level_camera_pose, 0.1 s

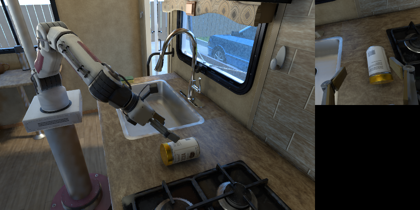R 31 414 552, 65 72 23, 36 -3 -93, 116. Camera 713, -1 49 87, 100 2 0
R508604388565572523536497407116

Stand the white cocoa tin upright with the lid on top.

R509607380565572524534500406118
